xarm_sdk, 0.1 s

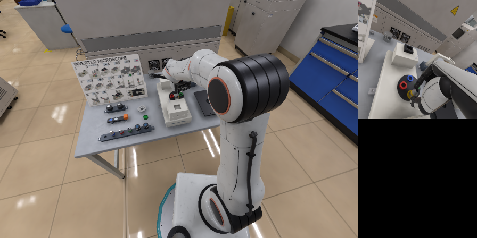R 661 226 835, -1 0 -100, 98 -18 -2, 13, tips 20 41 176, 25 89 177, 9 63 99, -14 59 88, -31 58 80. Base. Camera 15 164 1434, 59 5 -80, 9 -100 0
arm.set_servo_cartesian([661.3, 226.0, 835.3, -179.1, -0.1, 79.4])
arm.set_gripper_position(84)
arm.move_thumb(19.9, 41.4, 175.9)
arm.move_index(24.5, 88.8, 177.4)
arm.move_middle(9.5, 63.4, 98.6)
arm.move_ring(-13.8, 59.1, 88.4)
arm.move_little(-30.7, 57.7, 79.6)
base.move(0.0, 0.0, 0.0)

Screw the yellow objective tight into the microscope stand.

arm.set_servo_cartesian([661.3, 225.8, 835.2, -179.1, -0.1, 79.4])
arm.set_gripper_position(32)
arm.move_thumb(5.0, 48.0, 176.0)
arm.move_index(38.9, 82.1, 177.5)
arm.move_middle(9.5, 63.3, 98.2)
arm.move_ring(-13.8, 59.1, 88.7)
arm.move_little(-30.2, 57.7, 79.1)
